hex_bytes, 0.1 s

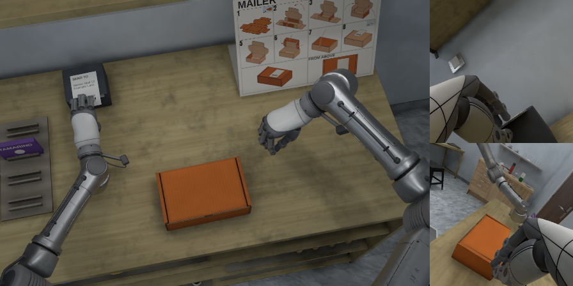R 144 1120 487, -11 99 -13, -97 -14 -22, 0, tips 18 45 134, 25 55 135, 7 54 135, -12 55 131. L -362 1222 666, -21 52 83, 12 86 -50, 11, tips 16 -35 134, 25 -63 135, 6 -63 135, -12 -62 132. Base. Camera 1298, 0 91 41, 100 0 0

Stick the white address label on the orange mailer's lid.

800800800800800800FFF800800800800800800800800800800800800800800800800800800F768027E9800800800800800814801800821801800800800
